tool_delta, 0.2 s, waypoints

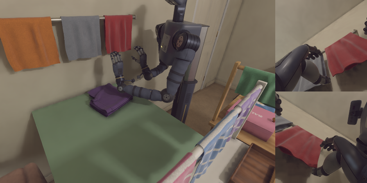R -20 336 1136, -71 -39 58, 25 -92 -30, 74, tips 15 2 125, 21 91 125, 4 92 125, -12 92 121, -28 94 107. L -153 336 988, -51 -39 77, -26 92 29, 74, tips 15 -2 125, 21 -91 126, 4 -92 125, -12 -91 121, -28 -93 108. Base. Camera 1441, 1 53 85, 100 -3 0

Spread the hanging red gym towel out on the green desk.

R499499511499500500491t500507500i500496500m500498500r500494500l500493502 L508505518502504499495t500497500i500502500m500501500r500505500l500505501 B500500500
